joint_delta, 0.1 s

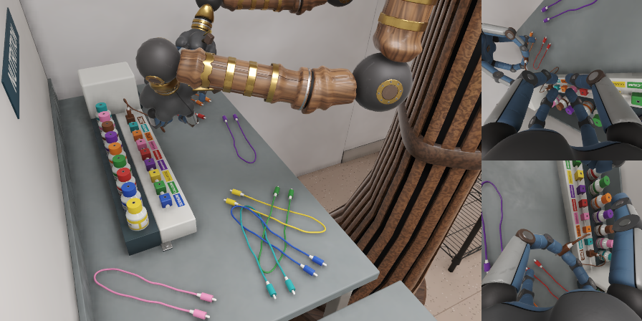R joints 35 15 -61 87 44 -72 34, 621 60 1026, 11 60 -79, 98 -18 -1, 6, tips 0 -12 161, 121 0 175, 0 13 161, -116 0 177. L joints 97 8 -84 100 47 -93 -32, 581 233 1062, 22 -61 -76, -85 26 -45, 28, tips 0 23 179, 24 0 179, 0 -24 179, -24 0 179. Torso joints 708. Base. Camera 219 988 1562, 19 -75 -63, -97 -24 1

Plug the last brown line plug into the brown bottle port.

R470566515433648475369494t500517486i500500500m500475478r500500500 L501472483504469503509500i500500500m500500500r501500500 B500500500
